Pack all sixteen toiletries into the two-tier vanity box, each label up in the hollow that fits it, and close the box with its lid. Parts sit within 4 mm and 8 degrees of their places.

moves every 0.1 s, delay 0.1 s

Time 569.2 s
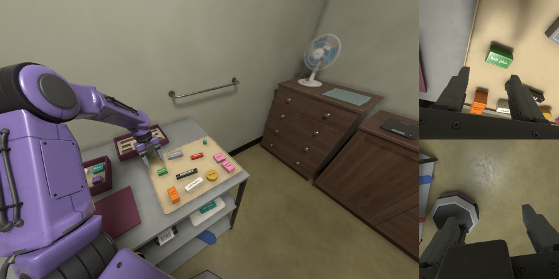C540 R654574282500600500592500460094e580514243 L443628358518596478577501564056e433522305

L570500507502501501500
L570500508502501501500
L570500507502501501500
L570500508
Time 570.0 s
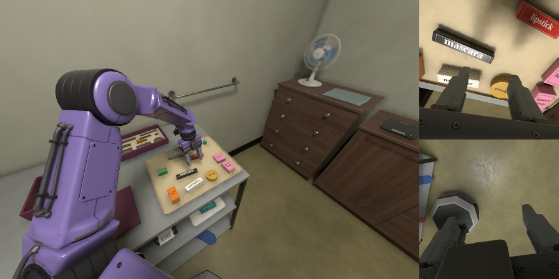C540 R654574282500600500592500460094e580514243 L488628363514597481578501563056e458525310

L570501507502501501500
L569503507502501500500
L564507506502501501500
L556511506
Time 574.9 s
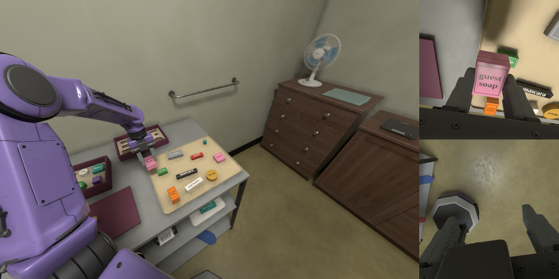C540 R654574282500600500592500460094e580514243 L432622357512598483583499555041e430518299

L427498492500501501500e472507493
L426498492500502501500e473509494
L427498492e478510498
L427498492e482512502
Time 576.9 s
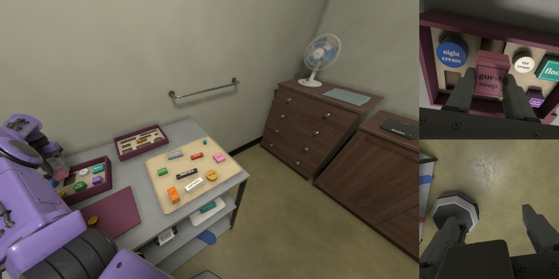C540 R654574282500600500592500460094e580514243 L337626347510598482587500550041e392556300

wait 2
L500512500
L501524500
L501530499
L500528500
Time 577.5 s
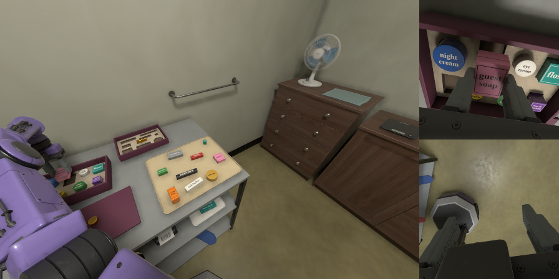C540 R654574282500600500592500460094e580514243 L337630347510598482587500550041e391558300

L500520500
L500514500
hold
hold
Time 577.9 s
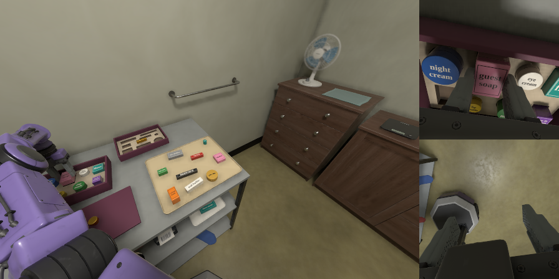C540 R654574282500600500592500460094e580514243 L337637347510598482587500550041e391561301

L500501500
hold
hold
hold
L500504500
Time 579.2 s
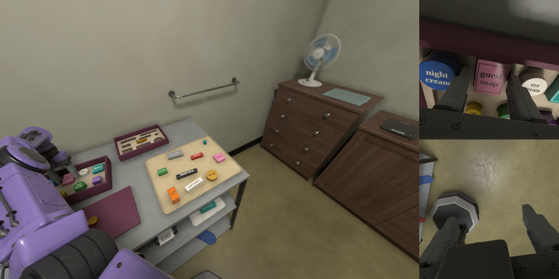C540 R654574282500600500592500460094e580514243 L337638347510598482587500550052e391562301

L519460498498500499496
L537465494497500499500
L552475490497499498500
L564487487496499498500e529441492
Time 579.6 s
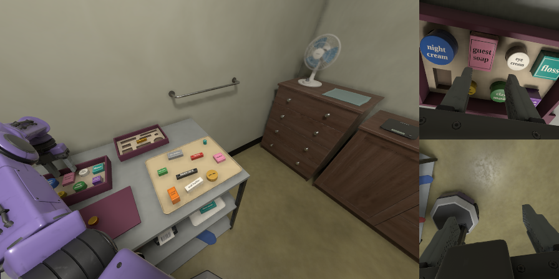C540 R654574282500600500592500460094e580514243 L345628346511597480587500550048e393552300

L568494486496499497500e536448498
L570498486495499497500e538456501
L571500487495499497500e536464500
L572501487495499497500e533469498
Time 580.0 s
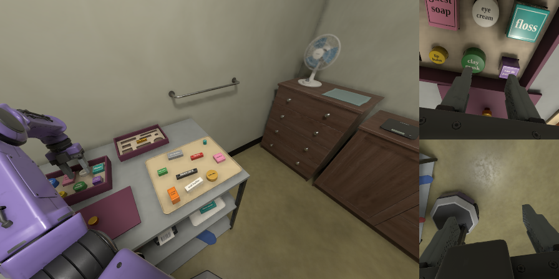C540 R654574282500600500592500460094e580514243 L366625342513596477586500550048e403534298

L572501488495499497500
L572501488496499497500
L571501488496499496500
L572502488495499496500
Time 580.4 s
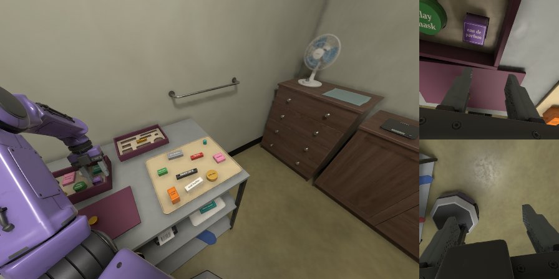C540 R654574282500600500592500460094e580514243 L389625338516595472586501551048e414524297

L572501488495499496500e527485498
L572501489495500497500
L571501489496500497500
L571501488496500497500
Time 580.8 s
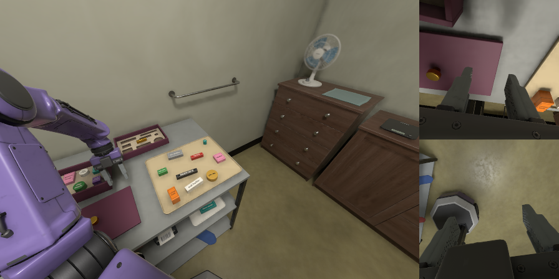C540 R654574282500600500592500460094e580514243 L412626335520593468585500552048e423518295

L571501488496499497500
L572501488495499497500e524493501
L572501489495499497500e524495502
L572503489495499496500e523497504
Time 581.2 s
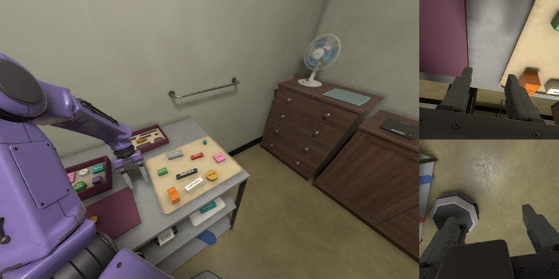C540 R654574282500600500592500460094e580514243 L434626331522591464585500553048e430515294

L571505489496499496500e520499506
L565508489496499497500e518502509
L557512490496500497500e516504512
L542515493
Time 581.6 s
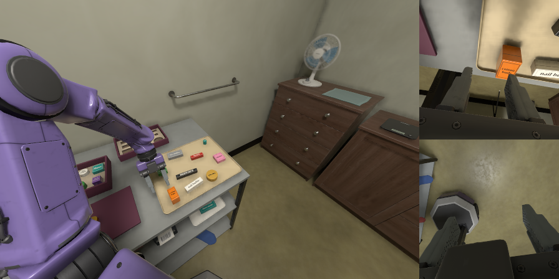C540 R654574282500600500592500460094e580514243 L458628327525588459584501554048e439514297

L529517495
L515513498
L507508499500499499500
hold
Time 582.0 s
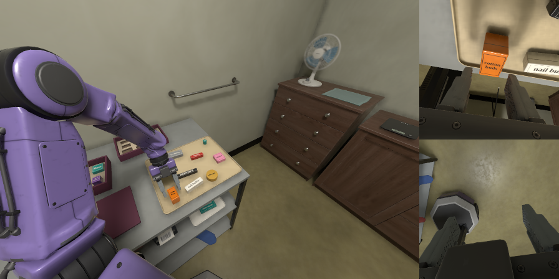C540 R654574282500600500592500460094e580514243 L465632326526587458585501553048e441516300

hold
hold
L500505499
L499509499
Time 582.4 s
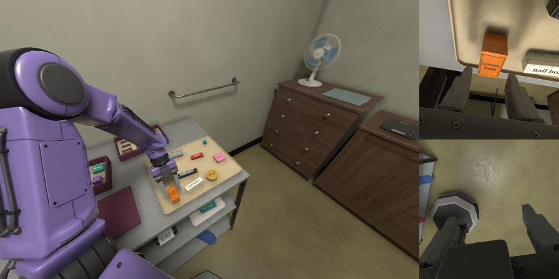C540 R654574282500600500592500460094e580514243 L465633326527587458584500554048e441517301

L499513499500501500500
L499512500
L500510500
L500506500
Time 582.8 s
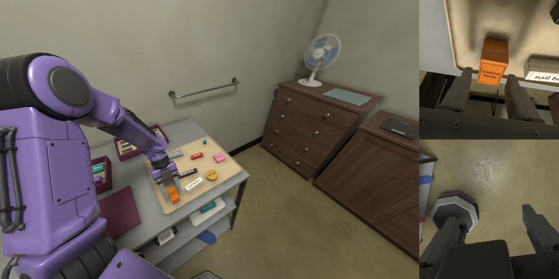C540 R654574282500600500592500460094e580514243 L465636325527587458584500553048e441518303

hold
L500501500
hold
L500500500500500500480
hold
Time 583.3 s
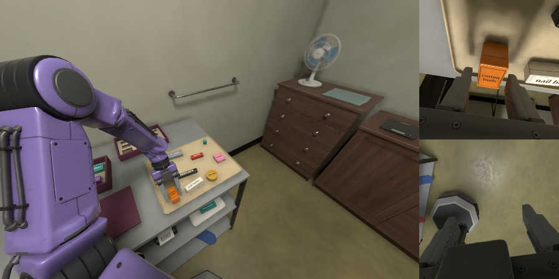C540 R654574282500600500592500460094e580514243 L465638325526587458585500553048e441519304

L500500500
hold
L500494500
L500484500
L497470500
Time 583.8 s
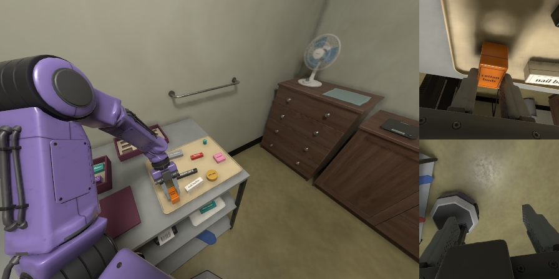C540 R654574282500600500592500460094e580514243 L465636325526587458585500553033e441518303

L491458500e497480470
L477456499e492481468
L458464497e486486472
L441477496499501500500e482492480
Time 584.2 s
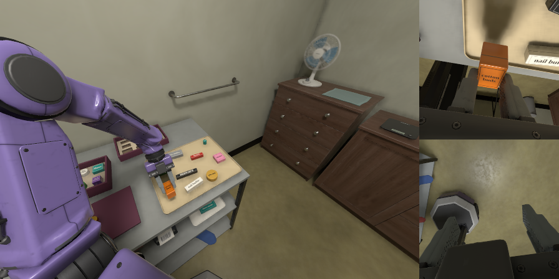C540 R654574282500600500592500460094e580514243 L461624326527587459584500554033e439513296

L431487496e489496489
L427493496e490500496
L427496496e489503500
L427497495e492505506
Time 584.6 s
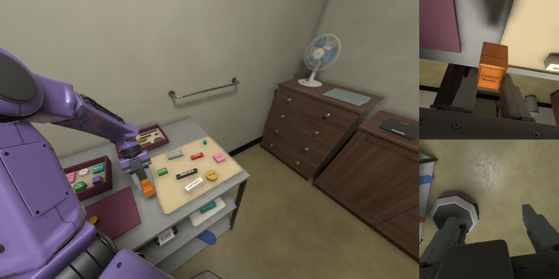C540 R654574282500600500592500460094e580514243 L440620324527587458585500553033e435511290

L426498495500501500500e489507508
L425498495500502501500e484509509
L425498496e476511508
L426499495e472514507
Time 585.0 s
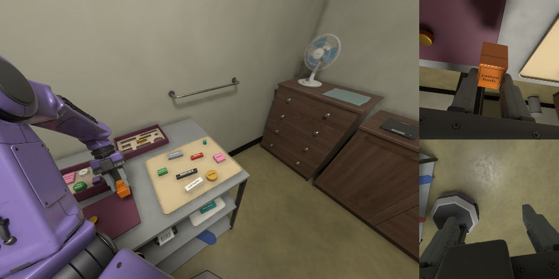C540 R654574282500600500592500460094e580514243 L416619323527587458585499553033e430513292

L426499495e470516507
L426499495500501501500e469519507
L426498495e468521507
L426498495
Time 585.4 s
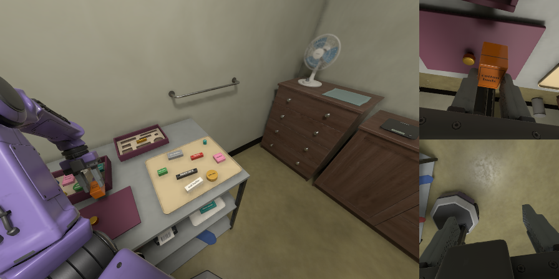C540 R654574282500600500592500460094e580514243 L390618322526587458586499552033e418519294

L425498495500502501500
L425498495
L425498495
L426499495
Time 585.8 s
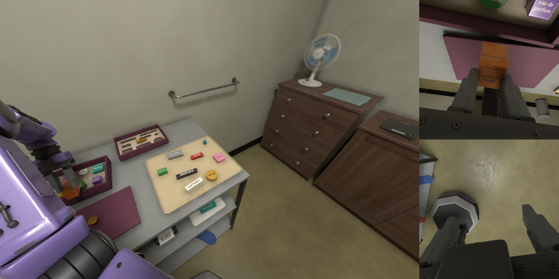C540 R654574282500600500592500460094e580514243 L366617320526587457586499551033e407528295

L426500495
L429503496
L434508496499501501500
L446513496
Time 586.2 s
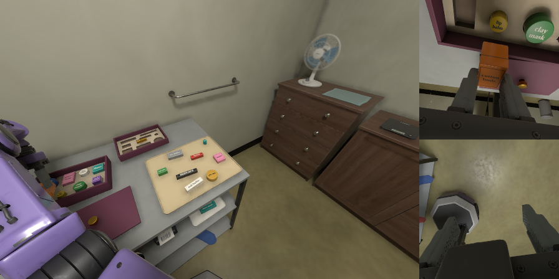C540 R654574282500600500592500460094e580514243 L346617319526587457586499551033e397540296

L462517496
L478515497
L489510498
hold
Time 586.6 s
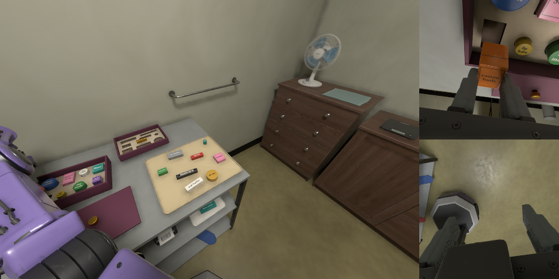C540 R654574282500600500592500460094e581514243 L334622318525586456587500550033e389558297

hold
hold
hold
L501512500
L501523500
